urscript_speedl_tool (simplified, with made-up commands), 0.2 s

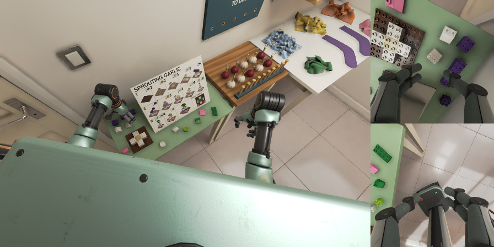R 285 647 280, 0 100 0, 82 0 -57, 47, tips 0 -33 145, 12 32 146, -12 31 146. L -333 738 390, 1 100 -1, -81 1 58, 42, tips 0 30 146, 12 -29 147, -12 -29 147. Base. Camera 1561, 0 90 43, 100 0 0

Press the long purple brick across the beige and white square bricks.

right: speedl(in_tool([0.000, 0.000, 0.000, 0.00, 0.00, 0.00]), a=5)
right: rq_move(158)
right: set_thumb([0.000, 0.000, 0.000])
right: set_index([0.000, 0.000, 0.000])
right: set_middle([0.000, 0.000, 0.000])
left: speedl(in_tool([-0.085, 0.165, 0.053, -0.01, 0.01, 1.23]), a=5)
left: rq_move(170)
left: set_thumb([0.000, 0.000, 0.000])
left: set_index([0.000, 0.000, 0.000])
left: set_middle([0.000, 0.000, 0.000])
set_base([0.000, 0.000, 0.00])
